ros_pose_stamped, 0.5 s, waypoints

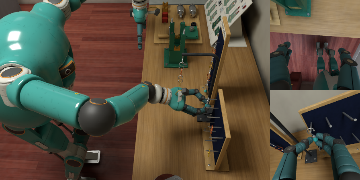R 687 -137 166, 93 6 -36, -3 -97 -25, 5, tips 0 -13 145, 12 11 147, -12 8 146. L 434 200 229, 0 0 -100, 0 -100 0, 126, tips 0 75 145, 12 -74 147, -12 -74 147. Base. Camera 514 -759 940, -9 66 -74, 100 7 -6
right_pose: {position: {x: 0.6870, y: -0.1372, z: 0.1658}, orientation: {x: -0.819, y: 0.085, z: -0.560, w: 0.095}}
right_gripper: {position: 0.0052}
right_thumb: {thumb_x: 0.0000, thumb_y: -0.0129, thumb_z: 0.1451}
right_index: {index_x: 0.0115, index_y: 0.0105, index_z: 0.1468}
right_middle: {middle_x: -0.0115, middle_y: 0.0083, middle_z: 0.1460}
left_pose: {position: {x: 0.4341, y: 0.2004, z: 0.2287}, orientation: {x: 1.000, y: 0.000, z: 0.000, w: 0.000}}
left_gripper: {position: 0.1261}
left_thumb: {thumb_x: 0.0000, thumb_y: 0.0751, thumb_z: 0.1454}
left_index: {index_x: 0.0115, index_y: -0.0741, index_z: 0.1465}
left_middle: {middle_x: -0.0115, middle_y: -0.0741, middle_z: 0.1465}
base: {forward: 0.0000, left: 0.0000, turn_left: 0.000}

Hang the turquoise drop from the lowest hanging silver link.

right_pose: {position: {x: 0.6716, y: -0.1364, z: 0.1719}, orientation: {x: -0.819, y: 0.085, z: -0.560, w: 0.095}}
right_gripper: {position: 0.0000}
right_thumb: {thumb_x: 0.0000, thumb_y: -0.0095, thumb_z: 0.1438}
right_index: {index_x: 0.0115, index_y: 0.0079, index_z: 0.1465}
right_middle: {middle_x: -0.0115, middle_y: 0.0068, middle_z: 0.1454}
base: {forward: 0.0002, left: -0.0001, turn_left: 0.000}
